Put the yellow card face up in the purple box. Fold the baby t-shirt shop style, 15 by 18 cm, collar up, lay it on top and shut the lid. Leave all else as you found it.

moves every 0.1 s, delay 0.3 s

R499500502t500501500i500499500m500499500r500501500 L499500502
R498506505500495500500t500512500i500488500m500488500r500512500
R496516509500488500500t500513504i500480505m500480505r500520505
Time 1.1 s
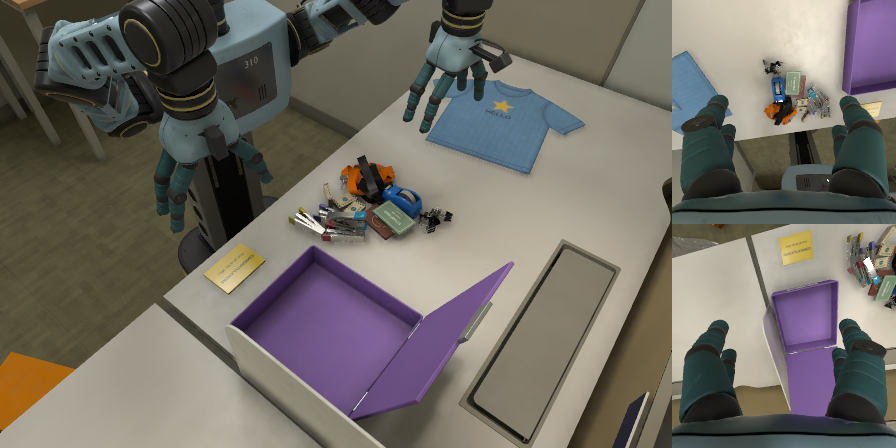C550 R461613356500600500577500564112t519434631i519566631m481566631r481434631e408594399 L546622414500600500423500436112t519566631i519434631m481434631r481566631e519603476

R494524514500481500500t500503500i500496500m500496500r500504500
R493528516500478500500t500501498i500500498m500500498r500500498
R493529517500477500500t500498498i500504497m500504497r500496497
R494530517500477500500t500502499i500500498m500500498r500500498
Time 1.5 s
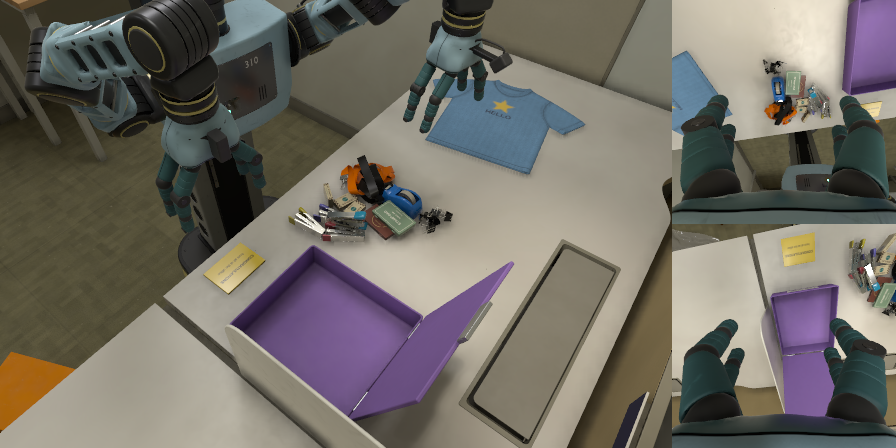C550 R461616358500600500572500570092t519445633i519553634m481553634r481447634e405594398 L546622414500600500423500436112t519566631i519434631m481434631r481566631e519603476

R494530518500477500500t500511502i500485502m500485502r500515502
R494530518501477500500t500529500i500458498m500458498r500542498
R493530517501477500500t500507500i500488501m500488501r500512501
R493530517501477500500t500490498i500513498m500513498r500487498
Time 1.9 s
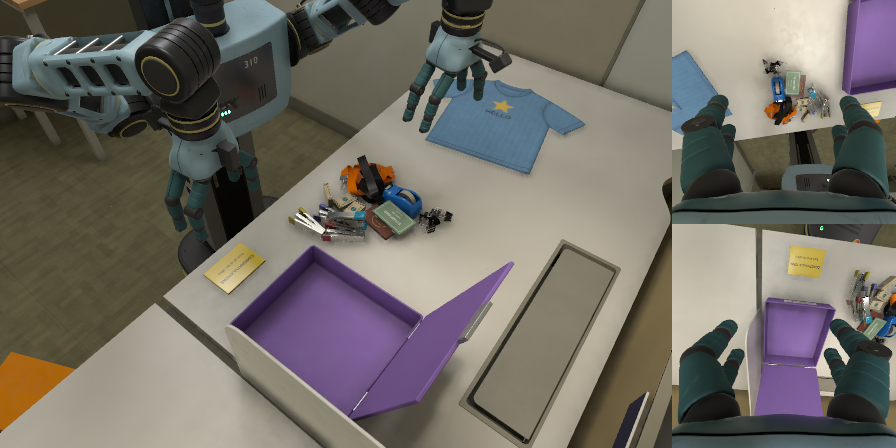C550 R458627363500600499550501587094t519445631i519555631m481555631r481445631e394595396 L546622414500600500423500436112t519566631i519434631m481434631r481566631e519603476

R493529517500477500500
R494529517500477500500e485510495
R494529517500477500500e486510495
R494530517501477500500e487511494
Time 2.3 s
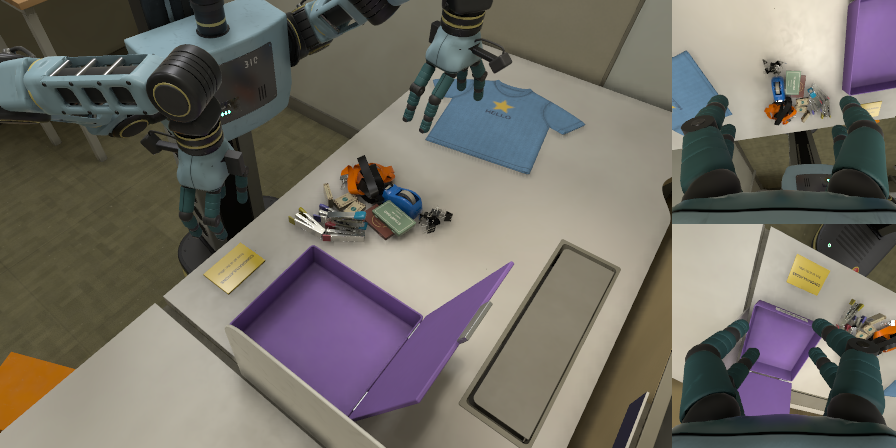C550 R456637369500600500525500597075t519452632i519543633m481543633r481457633e386599393 L546622414500600500423500436112t519566631i519434631m481434631r481566631e519603476

R493530517501477500500e488512493
R494530516501477500500
R494529516500477500500
R494529517500477500500
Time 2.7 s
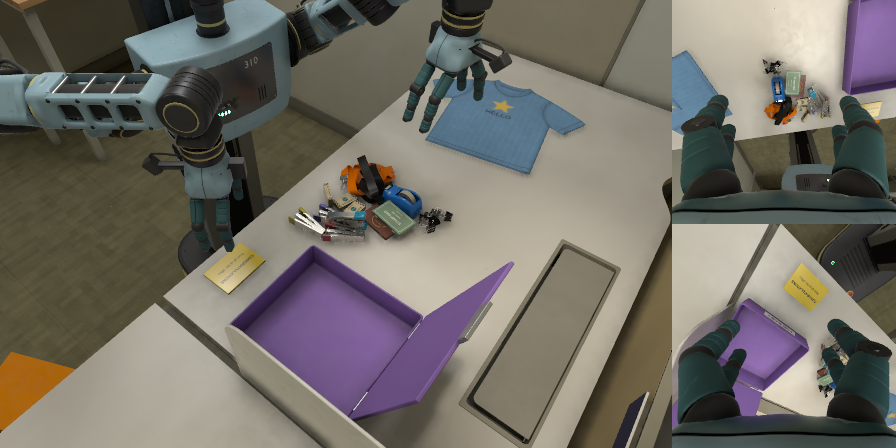C550 R454648374500600500497500600091t519446631i519554631m481554631r481446631e381603391 L546622414500600500423500436112t519566631i519434631m481434631r481566631e519603476

R494530517500477500500
R493530517500477500500
R493530517500477500500
R493529517500477500500
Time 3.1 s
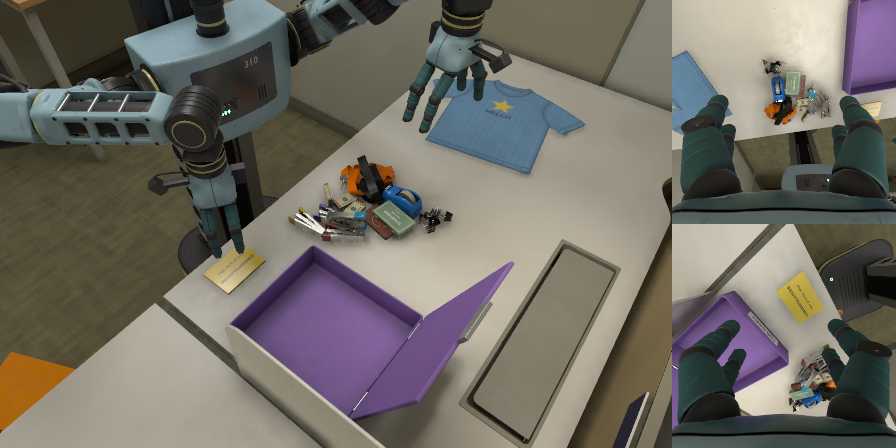C550 R452658379500600500470500595091t519446631i519554631m481554631r481446631e377607389 L546622414500600500423500436112t519566631i519434631m481434631r481566631e519603476

R494529517501477500500
R494530517501477500500e496510496
R495531513500480500500e498511495
R497532508500486500500e500515493
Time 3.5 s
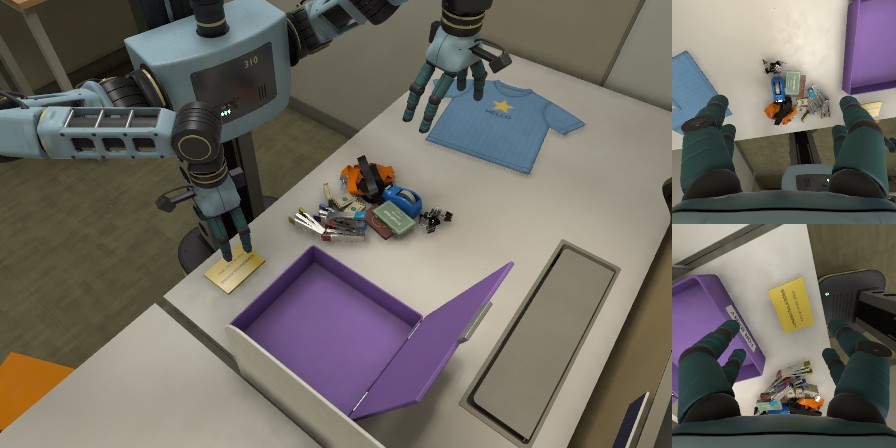C550 R450669385500600499445500583091t519446631i519554631m481554631r481446631e374612387 L546622414500600500423500436112t519566631i519434631m481434631r481566631e519603476

R499532504500491500500e502517491
R499533502500493500500
R500533501500494500500
R499533501500494500500e503518492
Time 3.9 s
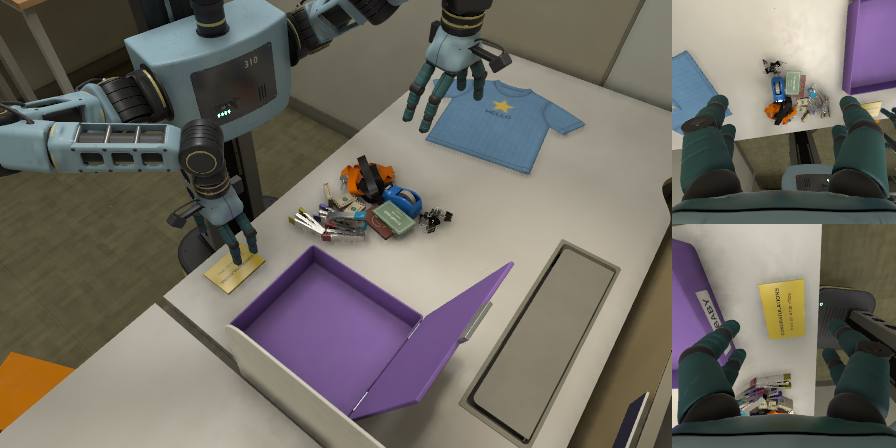C550 R449680389500600500428500570091t519446631i519554631m481554631r481446631e373616385 L546622414500600500423500436112t519566631i519434631m481434631r481566631e519603476

R500525501500495500500e502517493
R500514501e501513495
R500505501e500504498
hold
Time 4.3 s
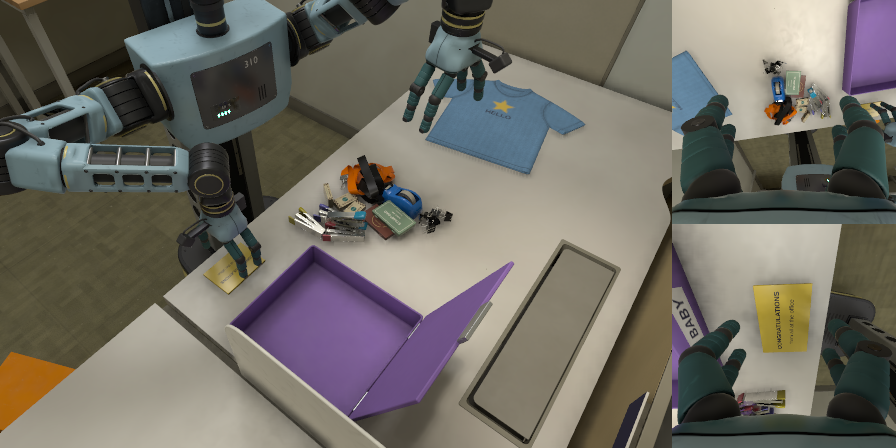C550 R449691389499600500423499564091t519446631i519554631m481554631r481446631e374621382 L546622414500600500423500436112t519566631i519434631m481434631r481566631e519603476

hold
hold
hold
hold
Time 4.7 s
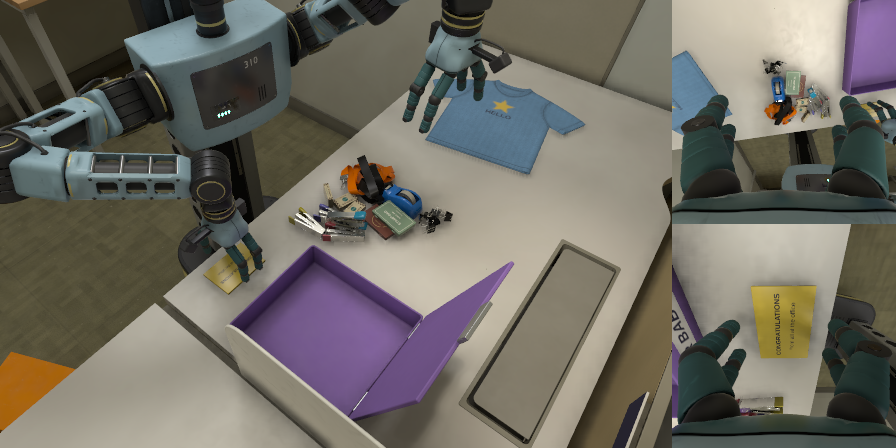C550 R449694389500600500422499562091t519446631i519554631m481554631r481446631e374624381 L546622414500600500423500436112t519566631i519434631m481434631r481566631e519603476

hold
R500499502
hold
hold
R500499501
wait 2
R500500501t500501500i500499500m500499500r500501500
R500502501t500511501i500485501m500485501r500515501
R499504501t500502500i500498500m500498500r500502500
R499506501500500499500t500514500i500480500m500480500r500520500
R499507501t500497499i500504499m500504499r500496499
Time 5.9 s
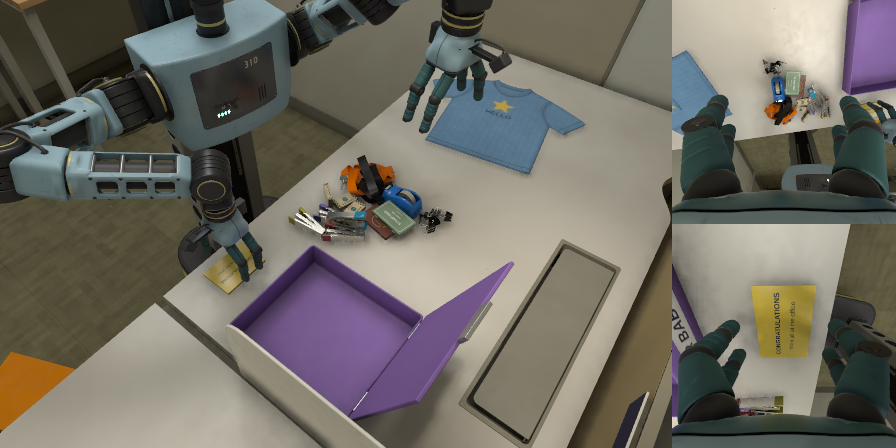C550 R449694389499600500422500563091t519446631i519554631m481554631r481446631e374624381 L546622414500600500423500436112t519566631i519434631m481434631r481566631e519603476

R499507501t500496500
R499507501
R500506501t500497500
R500506501499501500500
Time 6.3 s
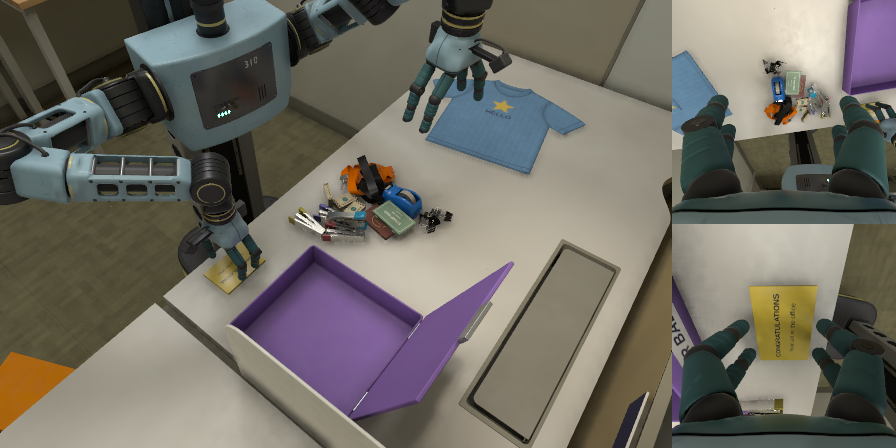C550 R449696389500600500422500563068t519457631i519541632m481541632r481459632e374625381 L546622414500600500423500436112t519566631i519434631m481434631r481566631e519603476

R500506501
R499505501
R499503501
R500502501
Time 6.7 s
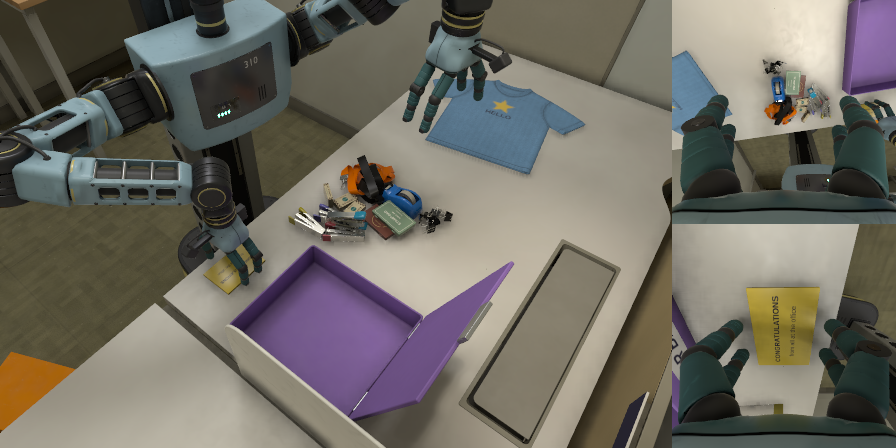C550 R448698389500600500422500563084t519449631i519550631m481550631r481450631e374626381 L546622414500600500423500436112t519566631i519434631m481434631r481566631e519603476

R500502501
R500502501
R500502501
R500502501
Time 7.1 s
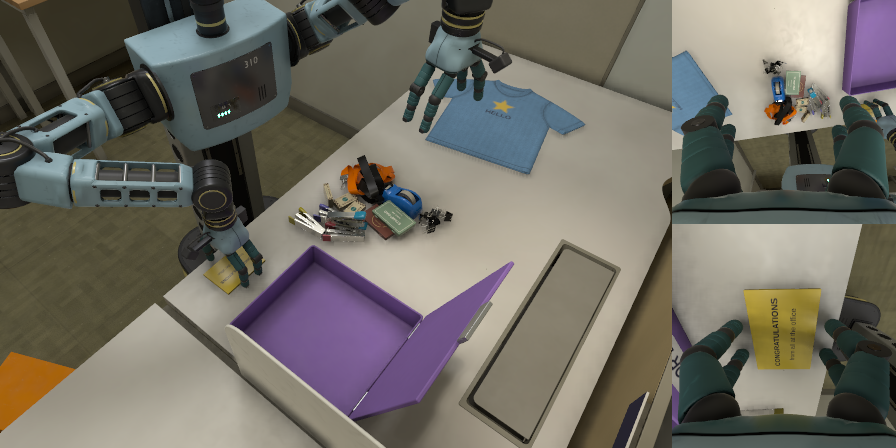C550 R448700389500600499423501563085t519449631i519550631m481550631r481450631e374626381 L546622414500600500423500436112t519566631i519434631m481434631r481566631e519603476

R500503501
hold
R500499501
hold
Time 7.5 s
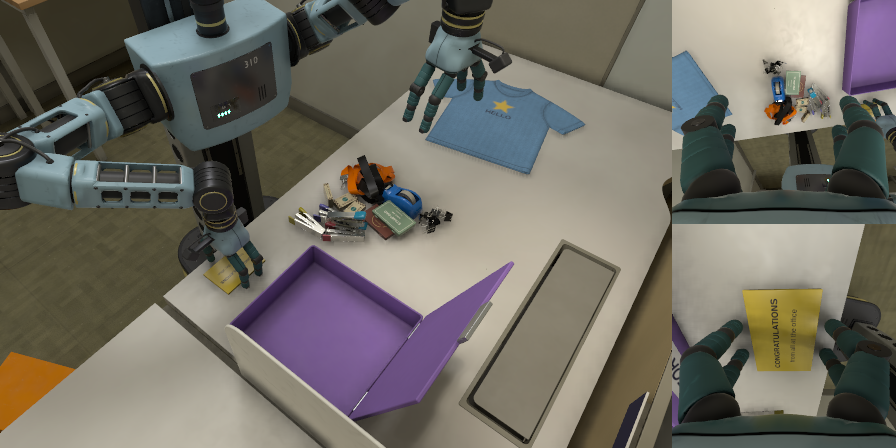C550 R448701389500600500423501563085t519449631i519550631m481550631r481450631e375626380 L546622414500600500423500436112t519566631i519434631m481434631r481566631e519603476

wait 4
Rt500506500i500494500m500493500r500506500
Rt500512500i500488500m500488500r500512500
Rt500511500
Rt500503500i500494500m500493500r500506500
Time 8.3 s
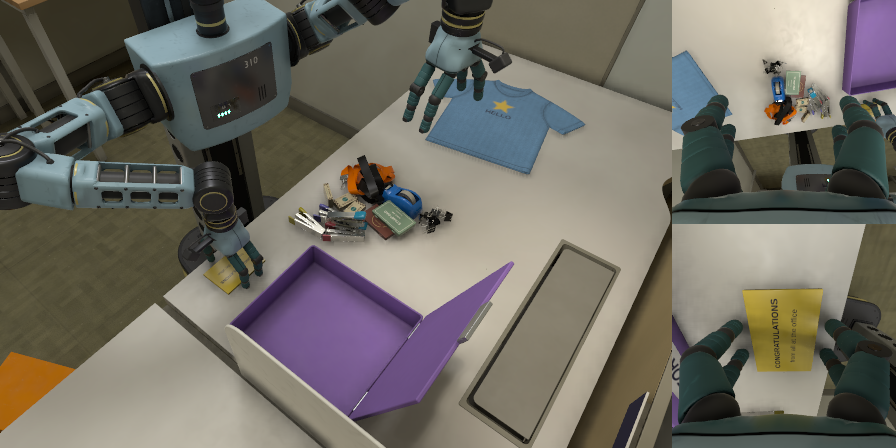C550 R448701389500600499423501563085t519449631i519550631m481551631r481450631e375626380 L546622414500600500423500436112t519566631i519434631m481434631r481566631e519603476

Rt500504500i500491500m500491500r500508500
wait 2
R500501500
Ri500493500m500493500
R500501500
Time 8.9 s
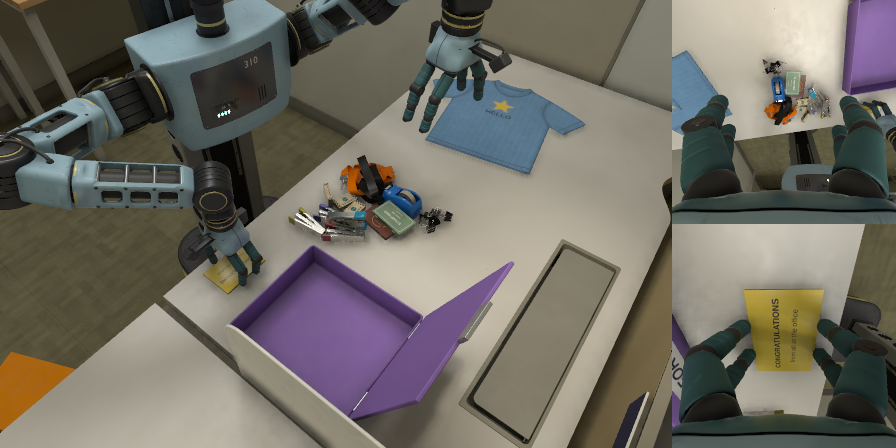C550 R448700389500600499423501563068t519458631i519542631m481542631r481458631e375626380 L546622414500600500423500436112t519566631i519434631m481434631r481566631e519603476

hold
R500500501
hold
hold
Rm500493500
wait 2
R500500501
Ri500494500
Rt500507499i500489499m500489499r500510499
Rt500508499i500488499m500488499r500511499
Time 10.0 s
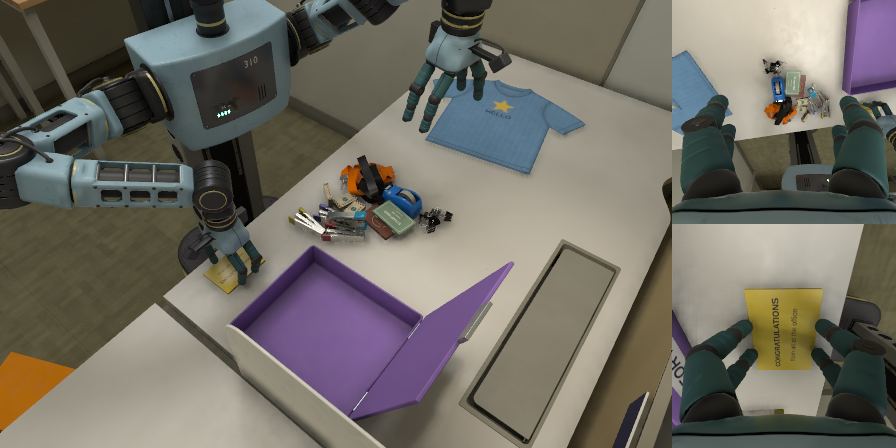C550 R448700389500600499423501563064t519460631i519540631m481540631r481461631e375626380 L546622414500600500423500436112t519566631i519434631m481434631r481566631e519603476

Rt500508499i500488499m500488499r500511499
Rt500502500i500494500m500494500r500506500
R499503500501500500500t500496501i500502501m500502501r500498501
R499504500t500489500i500510500m500510500r500490500
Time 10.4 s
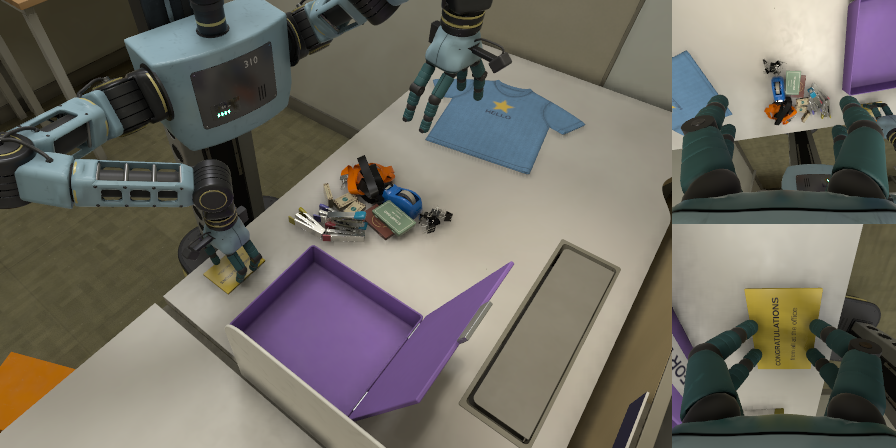C550 R449700389500600500423501563052t519466630i519534631m481534631r481466631e375626380 L546622414500600500423500436112t519566631i519434631m481434631r481566631e519603476

R499506500t500488500i500513500m500513500r500488500
Rt500489500i500514500m500514500r500486500
Rt500495500i500514500m500513500
Rt500499500i500512500m500510500r500497500
R499504501t500501500m500507500
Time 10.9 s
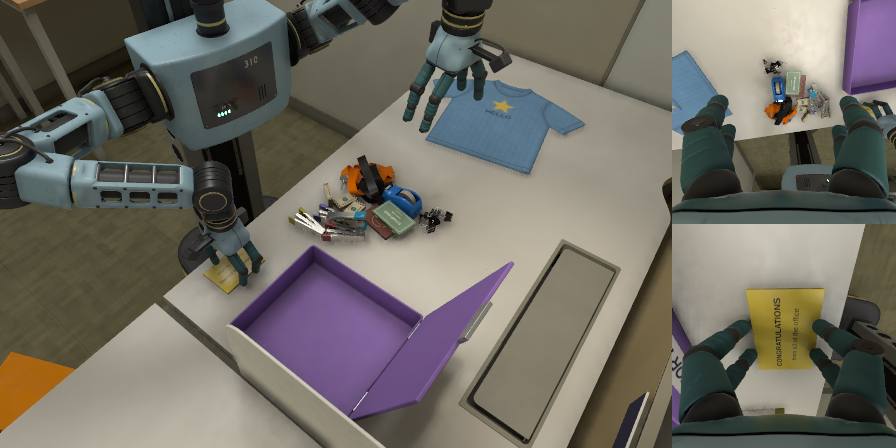C550 R449700389500600501423500563068t519455631i519539631m481540631r481458631e375626380 L546622414500600500423500436112t519566631i519434631m481434631r481566631e519603476

Rm500503500r500501500
Ri500501500
Ri500499500m500498500r500501500
Ri500498501m500497501
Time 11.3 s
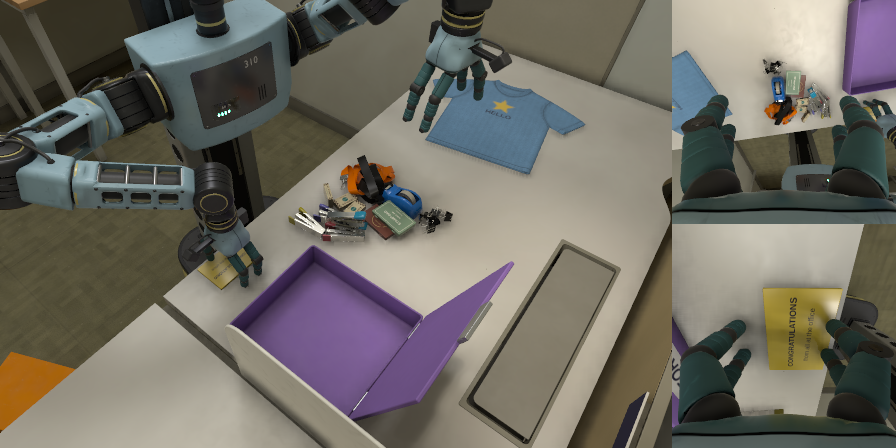C550 R448700389499600501423499563083t519453631i519552630m481552631r481452631e375626380 L546622414500600500423500436112t519566631i519434631m481434631r481566631e519603476

Rt500505500i500494501m500494501r500505500
Ri500493501m500493501
hold
Ri500493501m500494501
Rm500493501
hold
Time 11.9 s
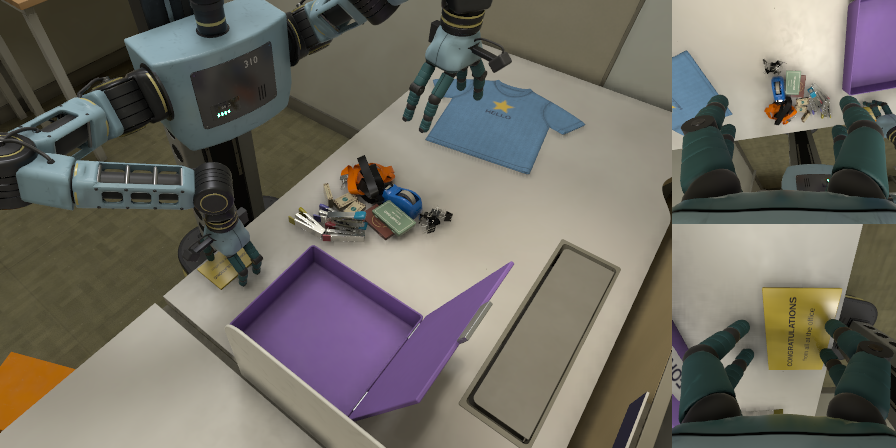C550 R448700389499600501422498563077t519457631i519550630m481550631r481456631e375626380 L546622414500600500423500436112t519566631i519434631m481434631r481566631e519603476

Rt500503500i500493501r500505500
Rt500505500i500491501m500491501r500507500
Ri500490501m500490501r500507500
Rt500498500i500492501m500492501r500497500
Rt500496500i500493500m500492500
Ri500492500m500492500r500495500
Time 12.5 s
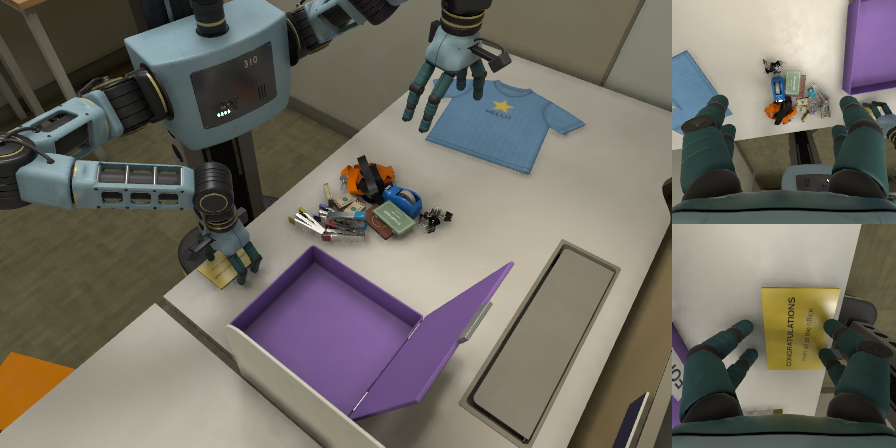C550 R448700389499600502422498563071t519461631i519548631m481548631r481462631e375626380 L546622414500600500423500436112t519566631i519434631m481434631r481566631e519603476

Ri500492501m500491500
Ri500493501
Ri500492501m500492501
Rm500492501
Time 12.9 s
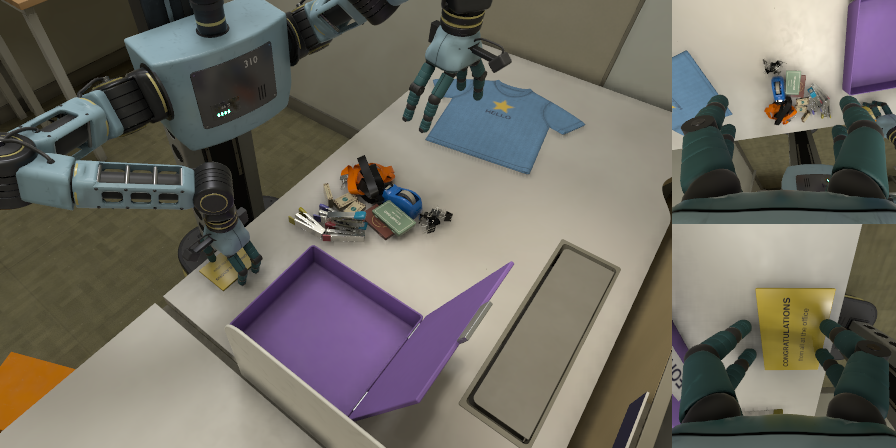C550 R448700389499600502422498563070t519458631i519545630m481545630r481459631e375626380 L546622414500600500423500436112t519566631i519434631m481434631r481566631e519603476

Ri500492501m500492501
hold
Ri500493501
Ri500493501
hold
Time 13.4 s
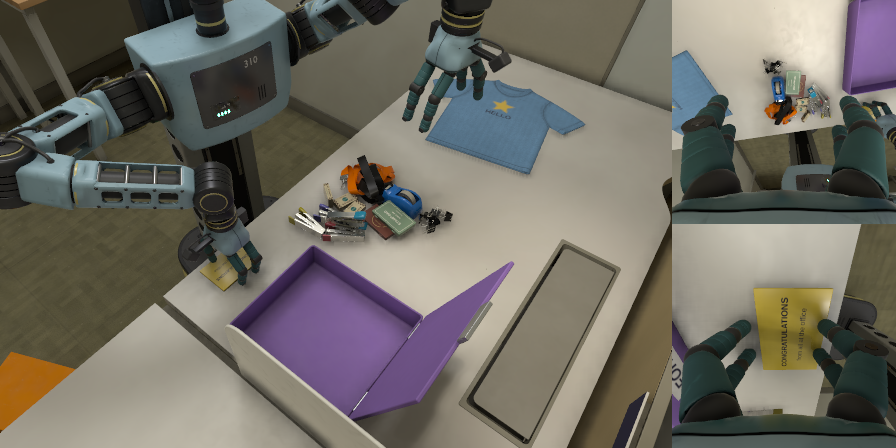C550 R448700389499600502422498563068t519458631i519542631m481542631r481458631e375626380 L546622414500600500423500436112t519566631i519434631m481434631r481566631e519603476

R501503499
R501501499
R501499499
R500497500t500498500i500496501m500498501r500498500
R498497501t500492500i500505501m500507501r500492500
R497498502i500508501m500510501
R496499503498501499500i500510500m500510500
